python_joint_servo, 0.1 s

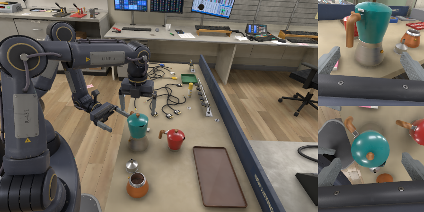R joints 110 -43 114 82 19 83 134, 446 -49 196, 0 0 -100, 79 -61 0, 110. L joints -6 35 -19 140 110 74 0, 391 43 83, 50 -86 -13, -87 -50 0, 110. Torso joints 423. Base. Camera 198 -618 638, 43 71 -56, 87 -49 5
right.servo_j([1.918, -0.743, 1.986, 1.425, 0.326, 1.441, 2.339])
right.gripper.move(0.110)
left.servo_j([-0.098, 0.617, -0.336, 2.438, 1.912, 1.284, 0.000])
left.gripper.move(0.110)
torso.move(0.423)
base.move(0.000, 0.000, 0.000)

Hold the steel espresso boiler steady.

pass
